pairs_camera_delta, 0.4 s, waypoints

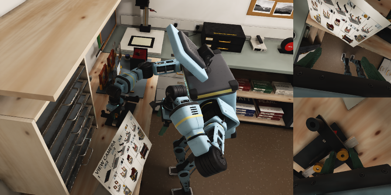R -203 118 1455, -3 73 68, -61 53 -59, 38. L 66 128 1077, -29 71 64, -4 -68 73, 110. Base. Camera 1175, 3 -73 -68

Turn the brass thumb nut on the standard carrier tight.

R: position x=-1 y=+0 z=-1 rotation rx=+1.7 ry=-37.6 rz=-34.7 | L: position x=+0 y=+0 z=+0 | base forward=+0 left=+0 turn_left=+0.0
